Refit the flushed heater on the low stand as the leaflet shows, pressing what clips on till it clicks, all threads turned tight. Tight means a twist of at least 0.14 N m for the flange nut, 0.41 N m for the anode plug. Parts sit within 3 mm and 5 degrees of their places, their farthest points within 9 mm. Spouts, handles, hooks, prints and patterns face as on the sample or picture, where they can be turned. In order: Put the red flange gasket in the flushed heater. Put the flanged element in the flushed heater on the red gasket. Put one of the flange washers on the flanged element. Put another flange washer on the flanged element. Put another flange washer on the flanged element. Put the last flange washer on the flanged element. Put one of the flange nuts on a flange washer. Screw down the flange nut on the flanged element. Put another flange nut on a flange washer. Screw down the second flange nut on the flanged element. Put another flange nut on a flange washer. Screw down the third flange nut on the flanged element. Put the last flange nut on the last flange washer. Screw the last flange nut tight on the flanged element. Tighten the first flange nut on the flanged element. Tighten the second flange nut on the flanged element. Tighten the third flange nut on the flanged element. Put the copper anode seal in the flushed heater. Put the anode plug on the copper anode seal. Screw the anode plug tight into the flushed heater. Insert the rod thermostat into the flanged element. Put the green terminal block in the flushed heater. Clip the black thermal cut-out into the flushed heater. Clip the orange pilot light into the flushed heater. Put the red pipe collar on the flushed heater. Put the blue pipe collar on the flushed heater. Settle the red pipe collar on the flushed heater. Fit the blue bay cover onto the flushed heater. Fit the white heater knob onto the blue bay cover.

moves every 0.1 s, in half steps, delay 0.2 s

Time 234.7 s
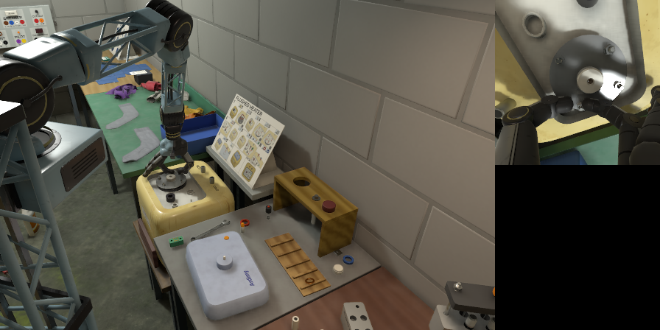C532 R426713585497600500400497493014t500481658i530624657m500519661r470625657e431549523

R479506478
R494504451
R513506454
R521506479
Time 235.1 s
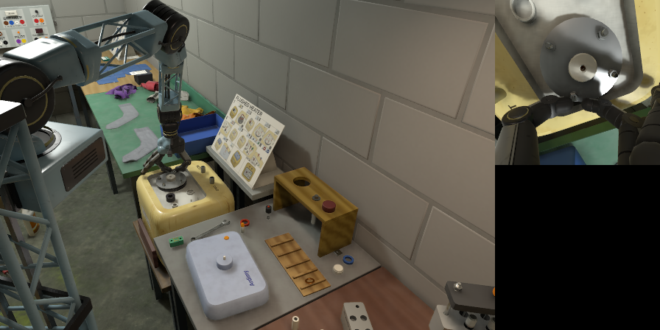C532 R423713587497600501400497493014t500480658i530624657m500517660r470625657e428551525

R517504523
R500506550
R480506547
R474506523
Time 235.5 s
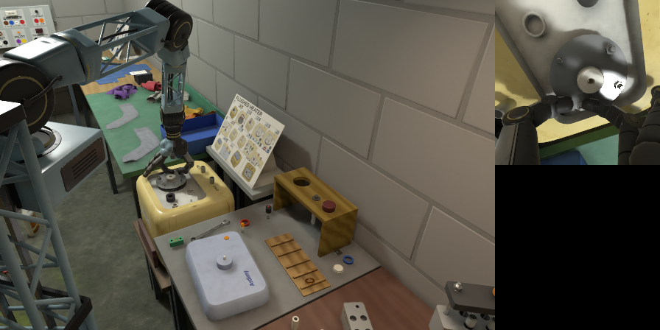C532 R426713585497600500400497493015t500481658i530624657m500519661r470625657e431549524

R479506479
R495504450
R512506452
R521506479
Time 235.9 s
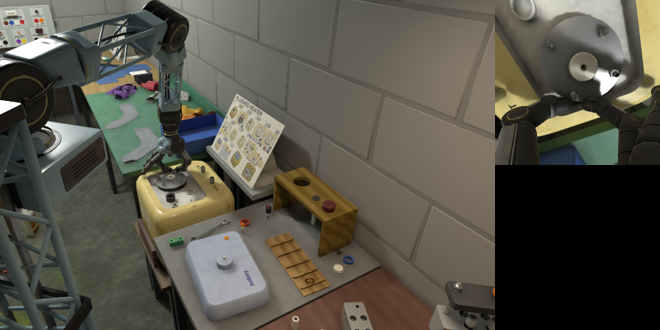C532 R423713587497600500400497493014t500480658i530624657m500517660r470625657e428552525

R517504523
R500504550
R480506547
R474508523e557518471
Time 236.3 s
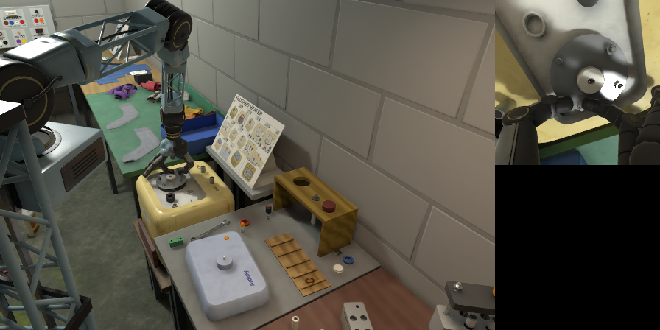C532 R426713585497600500400497493015t500481658i530624657m500519661r470625657e431549524

R479508478e568496465
R495502450
R512504452
R519506480
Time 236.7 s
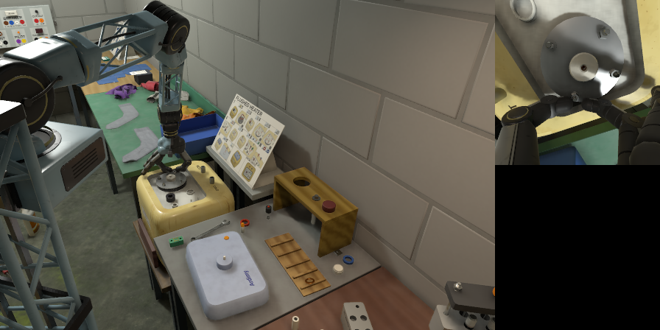C532 R423714587497600500400497493014t500480658i530625657m500517660r470625657e429552525

R515506524
R500506550
R482504546
R474506523
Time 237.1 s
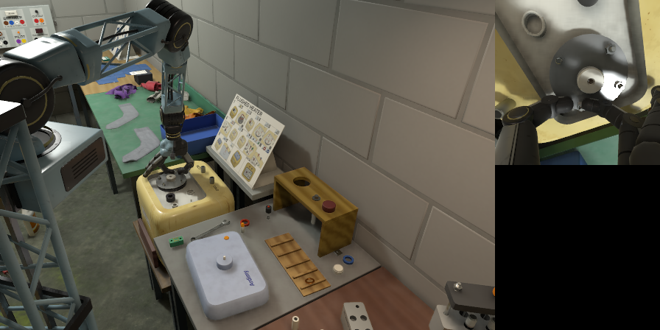C532 R426714585497600500400497493014t500481658i530625657m500519660r470625657e431550523

R478506480
R495504450
R513506449
R520506478
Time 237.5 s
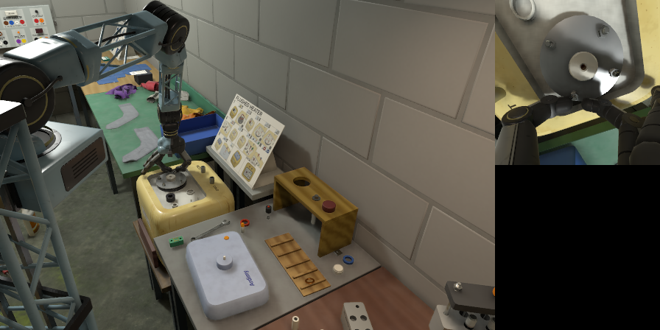C532 R423714587497600501400497493014t500480658i530625657m500517660r470625657e428552525

R515506524
R501506552
R496504546
hold
